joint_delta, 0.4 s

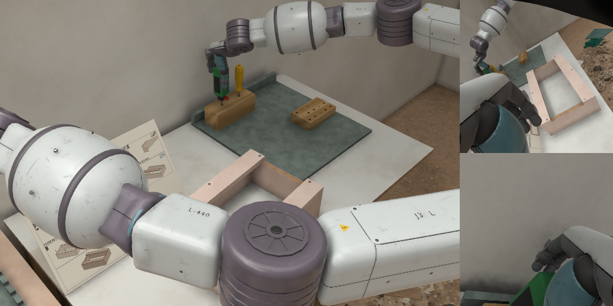R joints 94 27 -99 49 49 -60 78, 993 -340 203, 8 -7 -99, 77 -62 11, 81, tips 21 8 153, 34 108 154, 9 111 154. L joints 110 53 -98 56 132 -92 -91, 749 474 406, 0 0 -100, 8 100 0, 51, tips 21 -22 153, 30 -93 155, 6 -93 155. Torso joints 547. Base. Camera 190 902 1078, 40 -66 -63, -85 -52 0

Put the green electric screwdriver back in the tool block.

R555558504628509421517499t500500500i500501500m500498500 L500501499503499501502501t500500500i500500500m499500500 B500500500
